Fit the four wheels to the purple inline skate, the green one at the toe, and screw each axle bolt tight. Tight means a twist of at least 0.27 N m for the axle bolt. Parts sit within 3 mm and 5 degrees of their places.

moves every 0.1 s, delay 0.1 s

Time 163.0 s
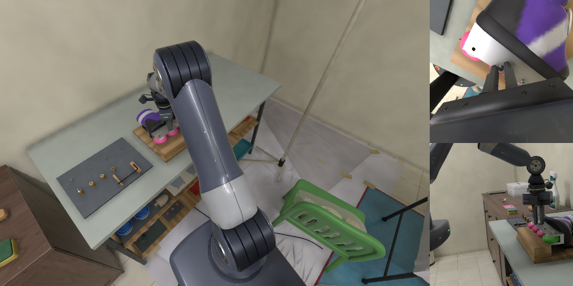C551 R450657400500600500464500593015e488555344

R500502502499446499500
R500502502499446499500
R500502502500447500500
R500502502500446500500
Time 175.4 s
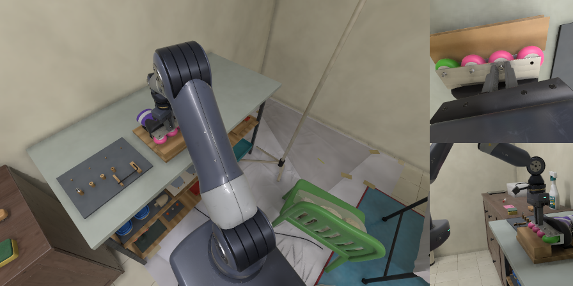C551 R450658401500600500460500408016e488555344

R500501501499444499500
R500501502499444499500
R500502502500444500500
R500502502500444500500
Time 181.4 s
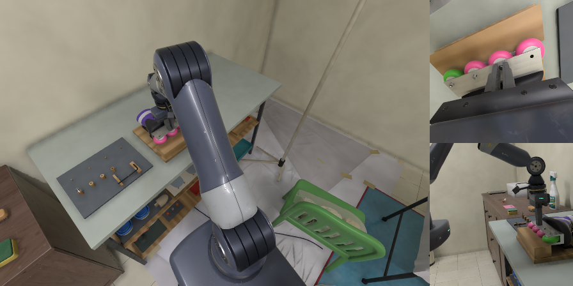C551 R450658401500600500425500434008e488555344

R500502501500499500514
R500502502500500500507
hold
R500502502
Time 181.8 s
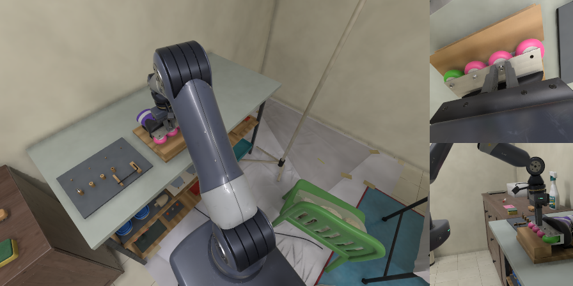C551 R450658400500600501425500434015e488555344

R500502501499496500500
R500502502499476500500
R500502502500456499500
R500501502500446499500
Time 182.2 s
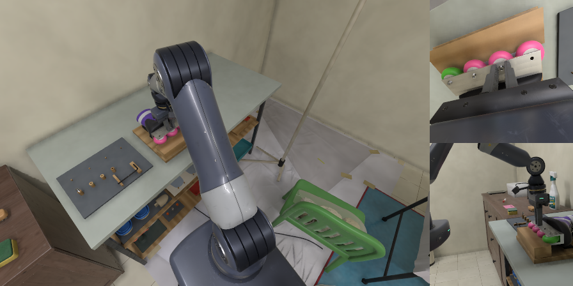C551 R450658401500600500443500418015e488556344

R499501501499444500500
R500502502499444500500
R500502502500445500500
R500502502500444500500
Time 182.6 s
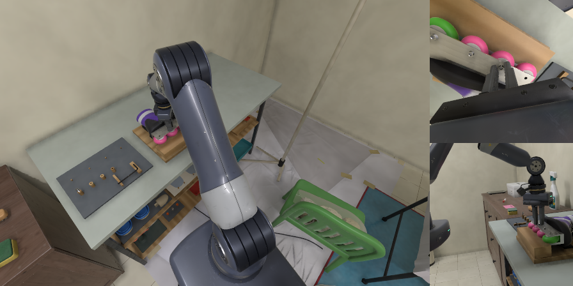C551 R450658400500600500522500402015e488555344

R500502502500443500500
R500502502499444499500
R500502501499445499500
R499502501500444500500
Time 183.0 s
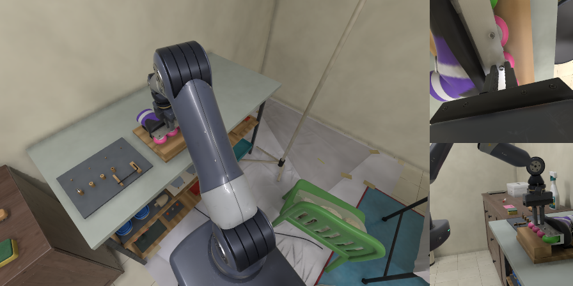C551 R450658401500600500587500451015e488556344

R500502502500444500500
R500502502499444499500
R500502502499444499500
R500502502500444500500
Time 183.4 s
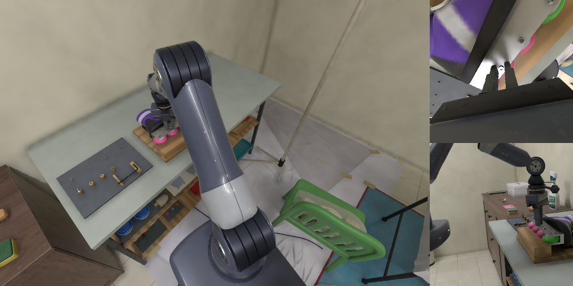C551 R450658400500600500595500531015e488556344

R500501502500444500500
R500502502499444499500
R500502502499443499500
R500502501500444500500
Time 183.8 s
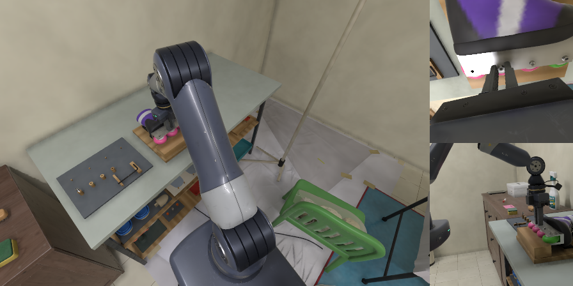C551 R450658401500600500541500591015e488556344

R500501501500444500500
R500502502500444500500
R499502502499444499500
R500502502499444499500
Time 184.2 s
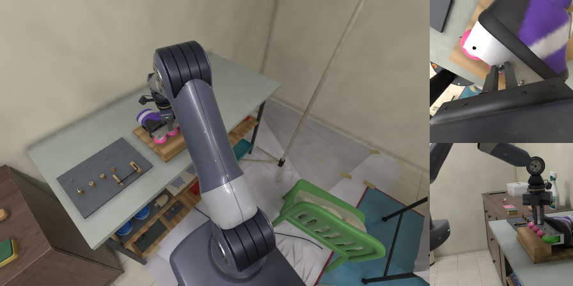C551 R450658401500600500459499591015e488556344

R500502502500444500500
R500502502500444500500
R500502501500447500500
R500502501499468500500
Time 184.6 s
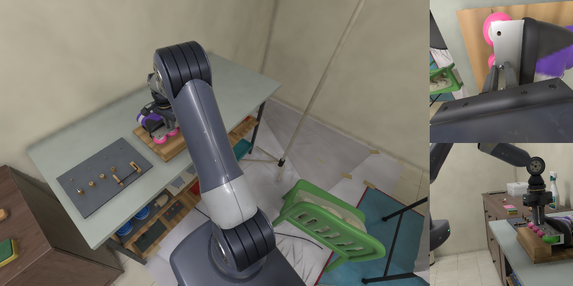C551 R450658401500600500405500531015e488555344

R500501502500489500500
R499502502500498500500
R500502502500500500485
R500502502
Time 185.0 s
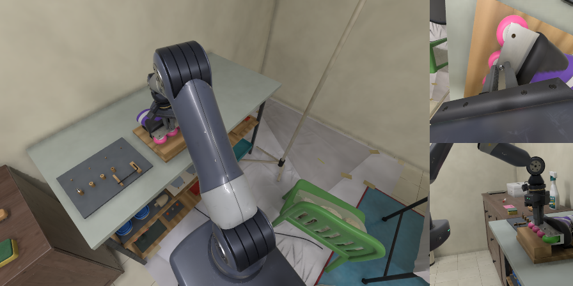C551 R450658400500600500401500512015e488555344

hold
hold
R500502502500504500500
R500502502500523500500
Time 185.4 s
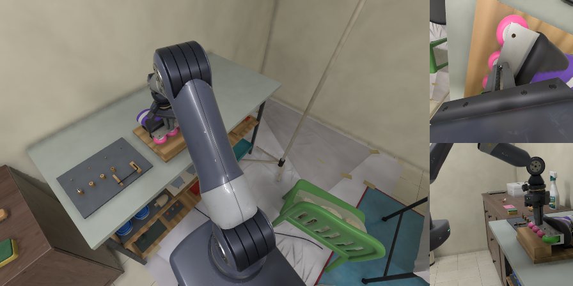C551 R450658400500600501401500513009e488555344

R500502502500544500500
R500502502500553500500
R500502502500555501500
R499502502500555501500
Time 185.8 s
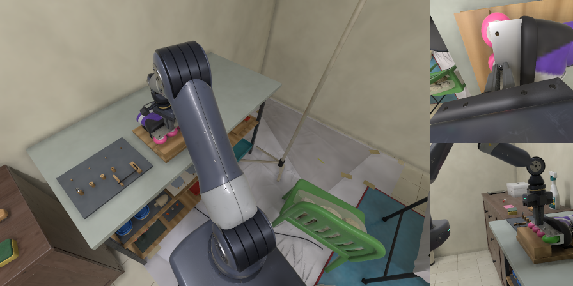C551 R450658401500600500428500570009e488555344

R499502502500556500500
R499502502500556500500
R499502502500556501500
R499501502500556501500
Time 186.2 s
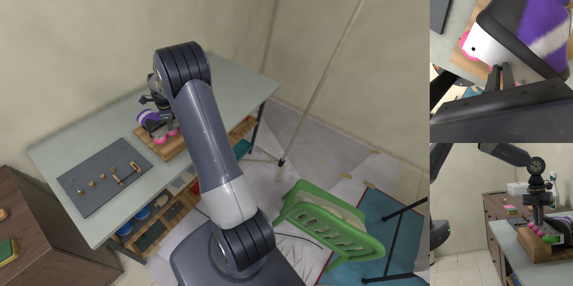C551 R450658400500600500503500600009e488556344

R500501502500556501500
R500501502500556501500
R500501502500556500500
R499501502500556500500
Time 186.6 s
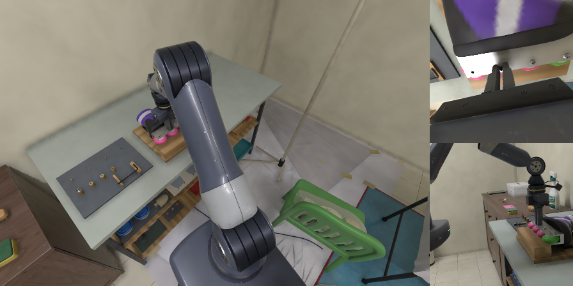C551 R450658400500600500577500564009e488556344

R499501502500556500500
R499501502501556501500
R500501502501556501500
R500501502500555500500
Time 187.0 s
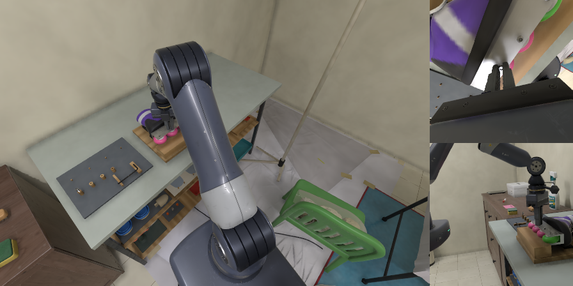C551 R450658400500600500599500486009e488555344

R500501502500556500500
R500501502500556501500
R500501502500556501500
R500501502500556500500
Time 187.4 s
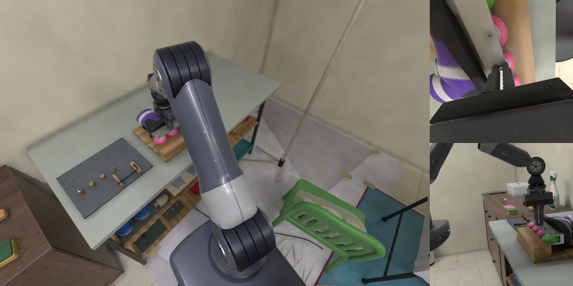C551 R450658400500600500556500417009e488556344

R500501502500556500500
R500501502500555500500
R500501502500556500500
R500501502501556500500
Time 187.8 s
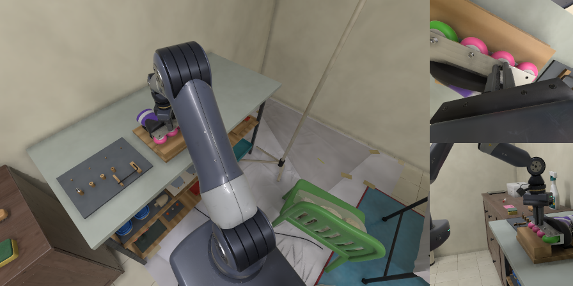C551 R450658400500600500476500403009e488556344

R500501502501552500500
R500501502500533500500
R500501502500512500500
hold
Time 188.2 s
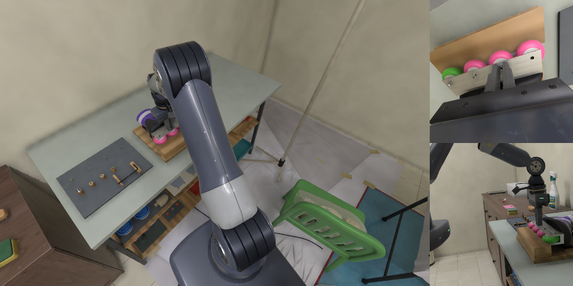C551 R450658400500600500426500433009e488556344

hold
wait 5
R500501502499500500515
R500501502499500500511
hold
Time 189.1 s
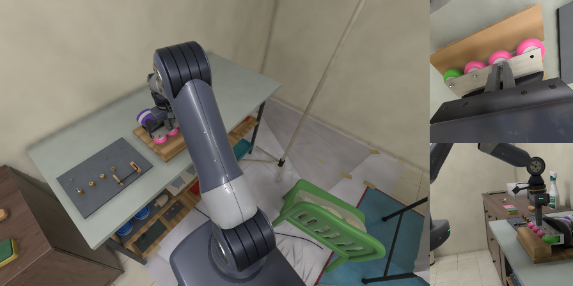C551 R450658401500600500426500433017e488556344

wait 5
R500502501
hold
hold
hold
R497492500500499500500
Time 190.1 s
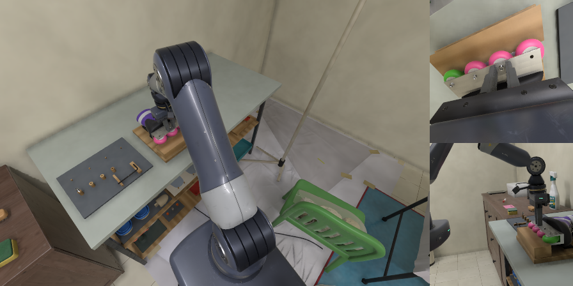C551 R450658400500600500426500433020e488556344

R493481496500496500503
R484477487500490500500
R475481479500484500500
R468488473500481500495
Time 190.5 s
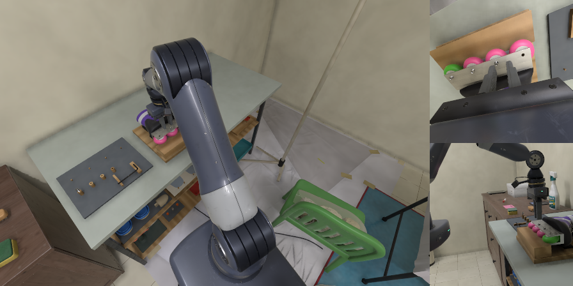C551 R445650396500600500433500426023e486551338

R466496471499481500500
R464500470499481500500
R465503470500481500500
R466506471500480500500
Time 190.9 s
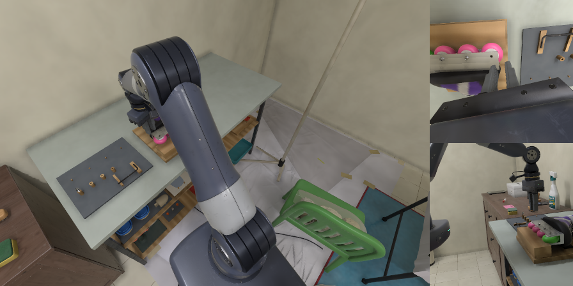C551 R431647383500600501457500410018e480549331

R466508471499480500500
R465510471499481500500
R465510471499481500500
R466510471500481501500
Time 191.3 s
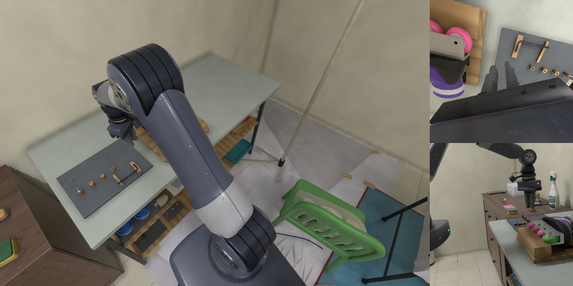C551 R416650369501600500485501401018e472551326

R466510471500481501500
R466511470499481500500
R466511471499481500500
R466510471500481500500
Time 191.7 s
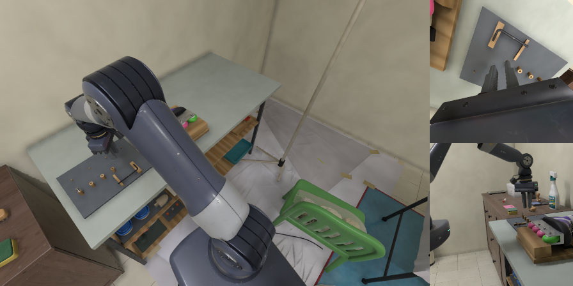C551 R401654356500600500514500401018e464554321

R466510471500481500500
R466511471499481500500
R466511471499481501500
R467511471499481501500
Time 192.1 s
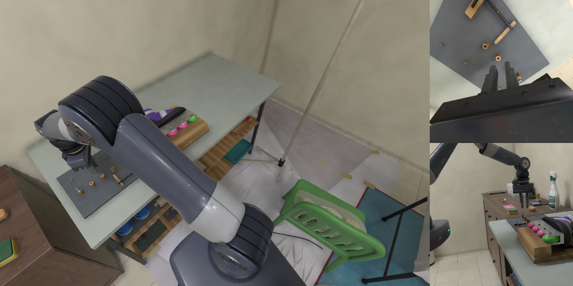C551 R386658343500600500542500409018e455560315

R469512473500482500500
R477516480500486500500
R487517489500492500500
R495511496499497501500
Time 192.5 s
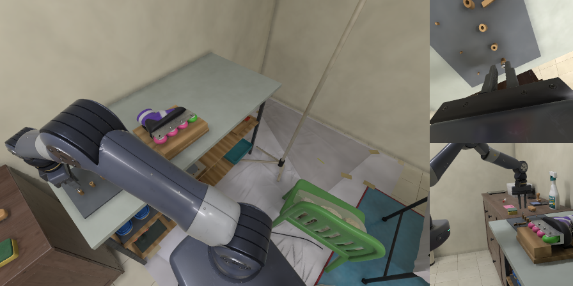C551 R375663332500600501562500421018e448567311

R499505500
hold
R501502502500500500500
hold
